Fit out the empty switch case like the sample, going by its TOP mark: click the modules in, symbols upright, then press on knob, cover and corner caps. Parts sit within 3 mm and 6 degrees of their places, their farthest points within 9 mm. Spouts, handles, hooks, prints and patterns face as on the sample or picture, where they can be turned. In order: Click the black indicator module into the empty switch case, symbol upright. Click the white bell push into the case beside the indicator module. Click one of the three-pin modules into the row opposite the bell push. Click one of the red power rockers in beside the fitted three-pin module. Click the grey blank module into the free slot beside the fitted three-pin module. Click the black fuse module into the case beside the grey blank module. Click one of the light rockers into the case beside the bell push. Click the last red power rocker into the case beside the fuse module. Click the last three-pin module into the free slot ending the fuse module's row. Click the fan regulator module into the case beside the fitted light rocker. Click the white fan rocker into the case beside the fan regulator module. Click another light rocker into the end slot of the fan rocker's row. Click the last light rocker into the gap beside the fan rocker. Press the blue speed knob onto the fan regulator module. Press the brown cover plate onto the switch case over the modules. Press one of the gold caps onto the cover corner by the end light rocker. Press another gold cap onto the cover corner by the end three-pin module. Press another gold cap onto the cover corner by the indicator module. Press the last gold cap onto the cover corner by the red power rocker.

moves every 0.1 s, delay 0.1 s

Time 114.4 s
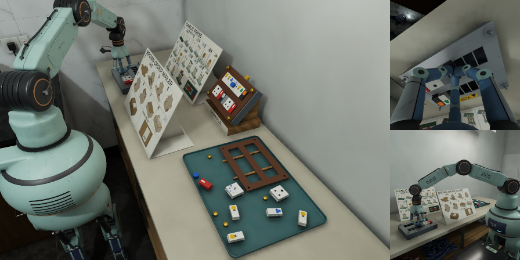C540 R405683596500600499556501583001t500488641i506502641m494503641e390581521

R501509503t500488507
R500506500t500487507m491507505
R498503498t500487507m491507505
Rt500486506m491507504
R499503498t500486506m491506504
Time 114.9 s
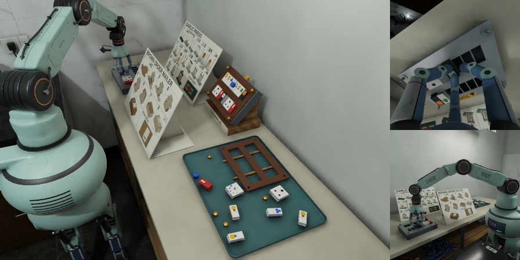C540 R405682597500600500556500583017t500485645i517510646m486508645e390580520

R499501498t500486505m492505503
Rt500487504
R500503499
R500503499m499501500
R500500500t500494501
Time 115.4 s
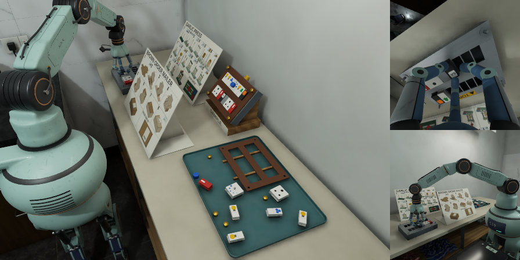C540 R405681597500600500556500583030t500476649i517510646m478513648e389579520

Rt500496501m501499500
Rt500504498m504497499
Rt500508497
Rt500508497m504498498
R500496500m502499499
